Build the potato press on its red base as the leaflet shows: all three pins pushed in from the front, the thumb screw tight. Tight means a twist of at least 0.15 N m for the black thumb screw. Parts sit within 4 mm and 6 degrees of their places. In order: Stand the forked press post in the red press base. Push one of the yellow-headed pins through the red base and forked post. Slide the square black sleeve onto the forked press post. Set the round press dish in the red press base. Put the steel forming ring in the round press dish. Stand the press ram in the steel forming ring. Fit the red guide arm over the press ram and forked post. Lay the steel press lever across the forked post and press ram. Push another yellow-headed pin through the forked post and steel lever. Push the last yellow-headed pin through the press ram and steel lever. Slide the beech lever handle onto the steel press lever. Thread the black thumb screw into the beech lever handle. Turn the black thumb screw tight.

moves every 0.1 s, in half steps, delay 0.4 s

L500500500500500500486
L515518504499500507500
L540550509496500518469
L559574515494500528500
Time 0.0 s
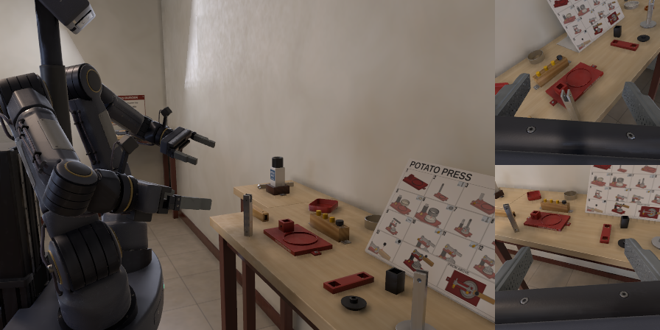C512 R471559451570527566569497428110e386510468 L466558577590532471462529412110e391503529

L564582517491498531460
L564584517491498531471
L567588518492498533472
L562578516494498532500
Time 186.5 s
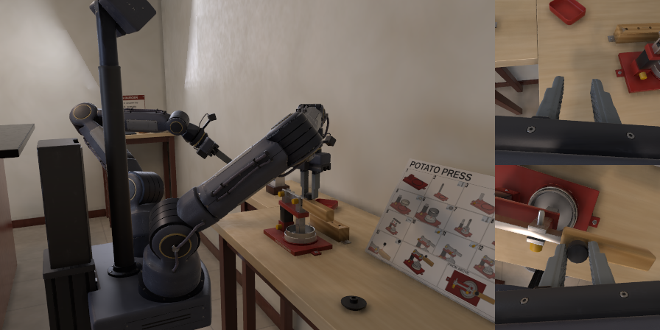C512 R543586551500600500570500429024e523533475 L484574620575564517522500402031e361533613

R497500499502608499500e483480502
R499500498501610502500
R499500498501610502500
R499500498500614500500
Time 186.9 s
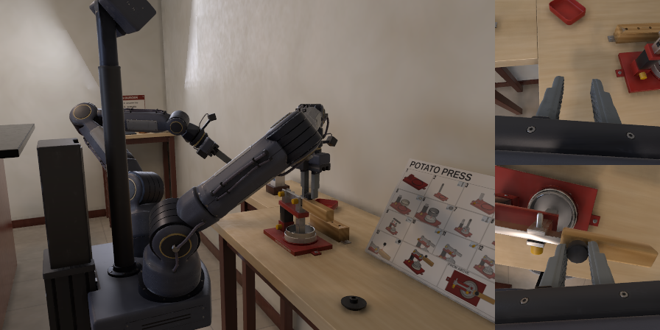C512 R543587551500600500551500414024e521530475 L484574620575564517522500402031e361533613

R497500499502612499500
R499500498502612499500e485482505
R499500498502612499500
R499500498501614502500
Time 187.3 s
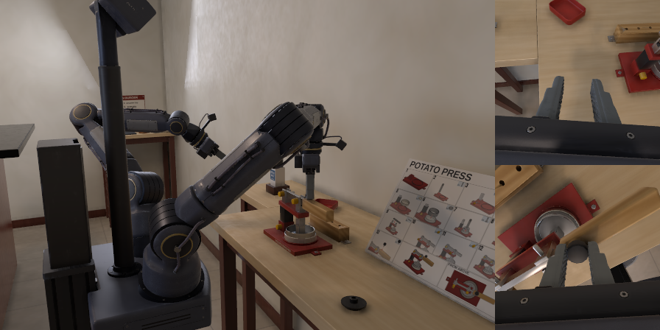C512 R543587551500600500481500402024e518527476 L484574620575564517522500402031e361533613

R499500498500610500500
R499500498502610499500
R499500498502614499500
R499500498500610500500e487490509
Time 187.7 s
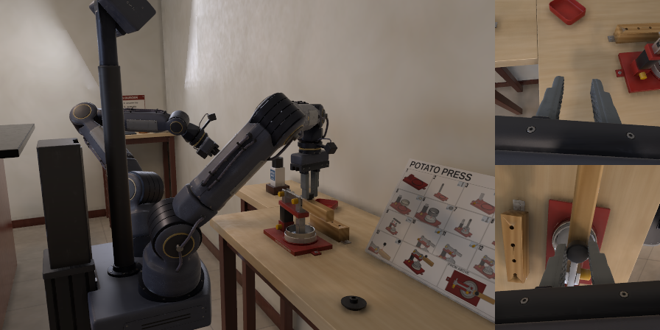C512 R543587550501600501414501448024e514523477 L484574620575564517522500402031e361533613

R499500498500614500500
R499500498500614500500
R499500498500614500500
R499500498500610500500
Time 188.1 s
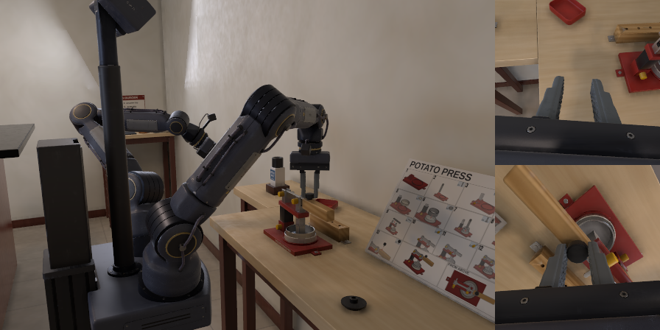C512 R542587551500600501407500538024e509518480 L483574620575564517522500402031e361533613

R499500498500610500500
R499500498500612500500
R499500498500612500500e487492509
R498500496500612500500
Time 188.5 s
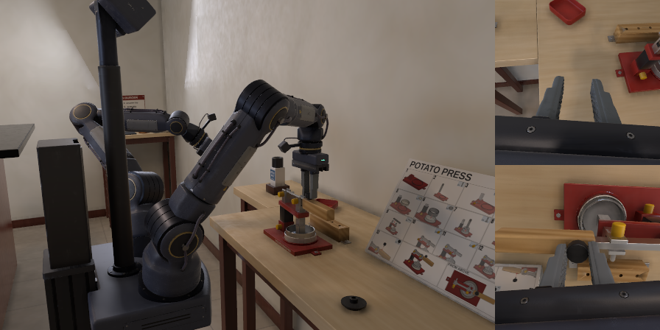C512 R543587551500600501466499594024e505515482 L483574620575564517522500402031e361533613

R498500496500612500500
R499500498500612500500
R499500498500612500500
R499500498500610500500
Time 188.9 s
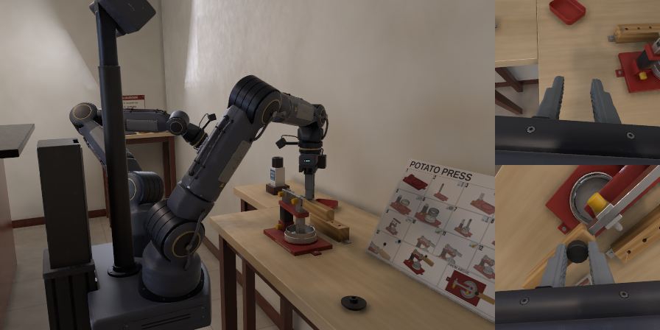C512 R543587551500600501538499593024e503514484 L483574620575564517522500402031e361533613

R498500496502612499500e487492509
R498498496502604499500
R499498498500566500500
R499498498500526500500
